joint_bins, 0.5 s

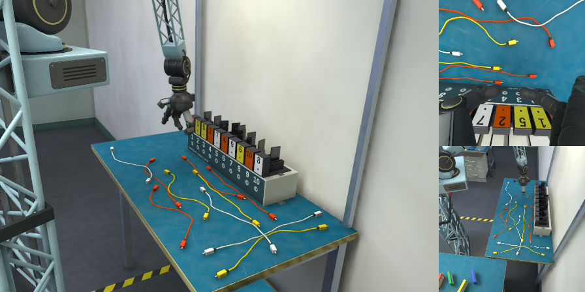R joints -14 61 -2 103 -3 11 -56, 700 129 983, 10 -2 -99, 32 95 2, 34, tips 0 -33 160, 30 123 158, 0 24 160, -30 123 158. Torso joints 841. Camera -370 -868 1493, 74 56 -37, 61 -79 4

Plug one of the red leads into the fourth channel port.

114 142 119 115 131 118 137 50 128 132 127 128 130 126 128 133 130 128 130 126 128
